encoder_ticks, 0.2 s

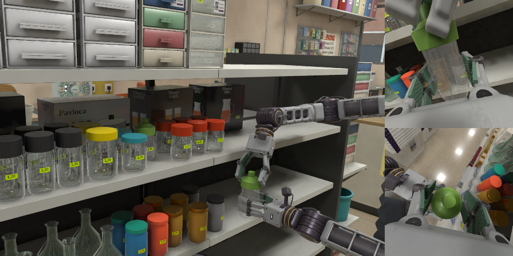R joints 73 39 -79 95 -93 55 -16, 637 -10 1041, 23 58 -79, 93 -37 -1, 66. L joints 5 14 -30 97 -117 8 -49, 635 -17 954, 79 -61 -1, -61 -79 0, 64. Torso joints 422. Camera 652 1107 1435, 16 -96 -21, -98 -17 4
2884,2488,1154,3129,995,2672,1861,66,2110,2203,1704,3156,721,2142,1494,64,422

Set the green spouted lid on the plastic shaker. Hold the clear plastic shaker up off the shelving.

2879,2487,1152,3127,992,2667,1859,56,2110,2203,1704,3156,721,2142,1494,58,422
